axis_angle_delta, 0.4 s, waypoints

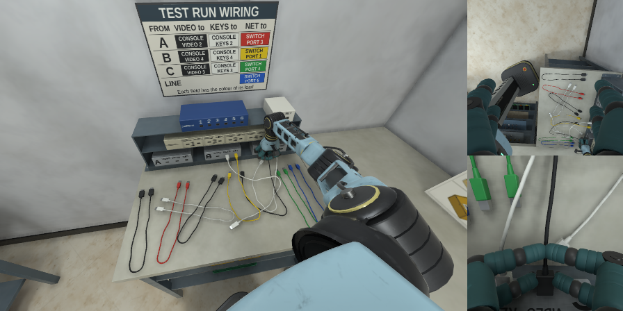R 478 -544 39, 2 -1 -100, 46 89 0, 0, tips 19 -5 108, 19 6 108, -19 15 110, -19 -15 109. L 498 278 574, 0 0 -100, 91 -43 0, 112, tips 19 66 131, 19 -66 131, -19 -66 131, -19 66 131. Base. Head -38 45. Camera 114 -50 648, 56 -44 -71, -62 -79 0

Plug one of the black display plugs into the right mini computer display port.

right position: -0.1 0.0 0.0; rotation: 0.04 -1.00 -0.06 0.2; gripper: 0.0; thumb: 0.0 1.0 -1.0; index: 0.0 -1.6 -1.5; middle: 0.0 -2.0 -1.7; ring: 0.0 2.0 -1.7
left position: 0.2 -0.2 0.0; rotation: 0.38 0.91 -0.16 0.1
base: 0.0 0.0 0.0
